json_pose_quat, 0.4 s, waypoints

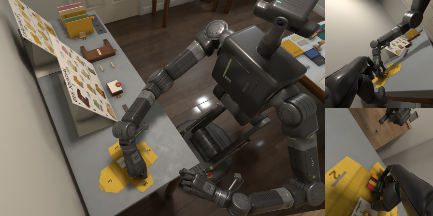R 587 53 811, 26 4 -97, -18 98 0, 24, tips 16 20 107, 17 74 107, 6 45 63, -10 42 56, -22 42 51. L 434 192 878, 35 -58 -73, -36 64 -68, 31, tips 16 -15 107, 16 -79 108, 6 -44 74, -10 -41 66, -22 -39 60. Base. Camera 688 294 1738, -34 -42 -84, -85 51 9
{"right": {"position": [0.587, 0.053, 0.811], "rotation": [0.130, -0.091, 0.987, 0.010], "gripper": 0.024, "thumb": [0.016, 0.020, 0.107], "index": [0.017, 0.074, 0.107], "middle": [0.006, 0.045, 0.063], "ring": [-0.010, 0.042, 0.056], "little": [-0.022, 0.042, 0.051]}, "left": {"position": [0.434, 0.192, 0.878], "rotation": [0.100, -0.241, 0.899, -0.350], "gripper": 0.031, "thumb": [0.016, -0.015, 0.107], "index": [0.016, -0.079, 0.108], "middle": [0.006, -0.044, 0.074], "ring": [-0.010, -0.041, 0.066], "little": [-0.022, -0.039, 0.060]}, "base": [0.000, 0.000, 0.000]}

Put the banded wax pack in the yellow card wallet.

{"right": {"position": [0.589, 0.052, 0.798], "rotation": [0.132, -0.091, 0.987, 0.011], "gripper": 0.010, "thumb": [0.017, 0.026, 0.105], "index": [0.017, 0.069, 0.106], "middle": [0.006, 0.046, 0.063], "little": [-0.021, 0.041, 0.051]}, "left": {"position": [0.435, 0.194, 0.878], "rotation": [0.100, -0.242, 0.898, -0.354], "gripper": 0.030, "thumb": [0.017, -0.015, 0.107], "middle": [0.006, -0.044, 0.073], "ring": [-0.010, -0.041, 0.065]}}
